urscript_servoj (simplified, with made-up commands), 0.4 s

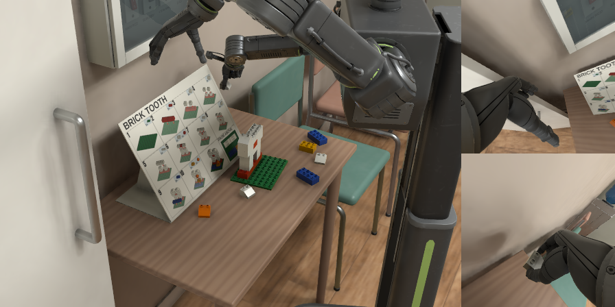R joints 3 53 -7 81 14 -74 103, 440 -593 136, 21 -2 -98, -6 -100 1, 17, tips 13 19 105, 13 59 105, 5 37 57, -8 35 50, -18 34 46. L joints 138 28 -115 117 90 -68 86, 472 52 518, 0 0 -100, -100 0 0, 81, tips 13 10 103, 18 -89 104, 3 -90 105, -11 -90 102, -24 -88 86. Torso joints 812. Base. Camera 258 1225 1058, 7 -83 -55, -100 -9 0
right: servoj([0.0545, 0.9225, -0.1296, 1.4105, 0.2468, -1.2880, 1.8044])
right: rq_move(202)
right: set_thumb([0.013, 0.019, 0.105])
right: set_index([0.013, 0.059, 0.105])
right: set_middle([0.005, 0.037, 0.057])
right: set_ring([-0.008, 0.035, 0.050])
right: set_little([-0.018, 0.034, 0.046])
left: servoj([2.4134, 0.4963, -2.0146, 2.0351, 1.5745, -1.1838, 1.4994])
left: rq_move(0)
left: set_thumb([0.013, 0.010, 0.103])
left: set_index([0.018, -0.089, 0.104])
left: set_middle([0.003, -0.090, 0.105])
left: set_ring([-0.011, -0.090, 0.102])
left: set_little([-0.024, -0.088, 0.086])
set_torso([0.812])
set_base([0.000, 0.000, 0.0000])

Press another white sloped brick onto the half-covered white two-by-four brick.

right: servoj([-0.4241, 1.0912, 0.0394, 1.9678, 0.3112, -1.2077, 1.7530])
right: rq_move(248)
right: set_thumb([0.013, 0.025, 0.104])
right: set_index([0.013, 0.053, 0.104])
right: set_little([-0.018, 0.034, 0.045])
left: servoj([2.4116, 0.4957, -2.0162, 2.0345, 1.5717, -1.1823, 1.5003])
set_base([0.000, 0.000, 0.0002])
